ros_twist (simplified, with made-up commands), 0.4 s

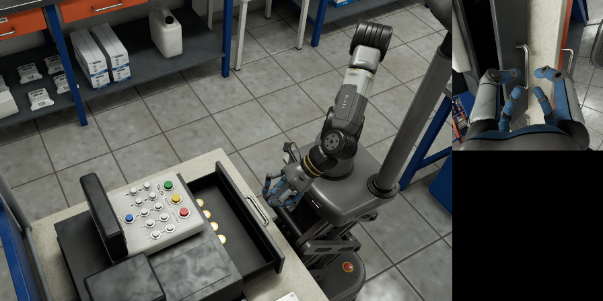R 304 87 81, 61 -17 -77, -47 70 -53, 34, tips 0 -24 123, 24 0 123, 0 23 123, -23 0 123. Camera 776 613 1091, -33 -55 -77, -87 48 3

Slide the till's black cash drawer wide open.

twist: {linear: {x: 0.052, y: -0.018, z: -0.066}, angular: {x: 0.00, y: 0.00, z: 0.00}}
gripper: {position: 0.035}
thumb: {thumb_x: 0.000, thumb_y: 0.000, thumb_z: 0.000}
index: {index_x: 0.000, index_y: 0.000, index_z: 0.000}
middle: {middle_x: 0.000, middle_y: 0.000, middle_z: 0.000}
ring: {ring_x: 0.000, ring_y: 0.000, ring_z: 0.000}
